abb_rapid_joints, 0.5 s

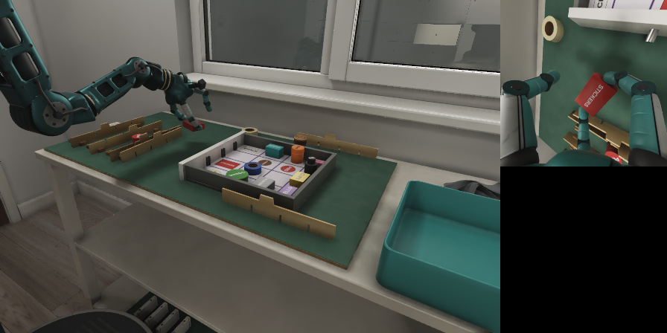R joints -4 6 100 -33 -42 -145, 585 -32 105, 50 -15 -85, -80 29 -52, 76, tips 0 -50 152, 38 22 153, -38 22 153. Torso joints 683. Base. Camera -162 -692 407, 77 47 -43, 53 -85 1
MoveAbsJ [-4.1,6.5,100.4,-33.3,-41.8,-145.0], vmax, fine, tool0;
g_MoveTo 75.7;
Set_thumb [0.0,-50.2,152.3];
Set_index [38.2,22.1,152.8];
Set_middle [-38.2,22.0,152.8];
Set_torso [683.5];
Set_base [0.0,0.0,0.0];

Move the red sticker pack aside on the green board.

MoveAbsJ [-3.5,4.7,101.3,-34.0,-41.0,-145.3], vmax, fine, tool0;
g_MoveTo 61.2;
Set_index [31.4,18.2,151.8];
Set_middle [-31.4,18.2,151.8];
